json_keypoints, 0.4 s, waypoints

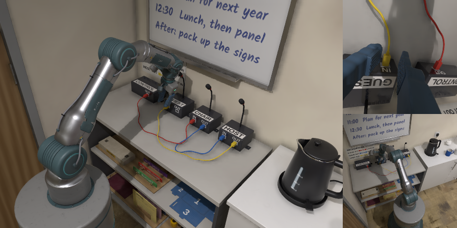R 669 131 857, 1 29 -96, 3 96 29, 32. Base. Camera -264 -744 1663, 62 53 -57, 67 -74 3
{"arm": {"points": [668.0, 95.3, 971.3, 668.5, 105.6, 849.0, 670.2, 155.5, 864.3]}, "base": [0.0, 0.0, 0.000]}

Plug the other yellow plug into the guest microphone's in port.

{"arm": {"points": [614.6, 123.1, 1023.9, 613.6, 103.0, 902.8, 615.0, 155.1, 905.3]}, "base": [0.1, -0.2, 0.000]}
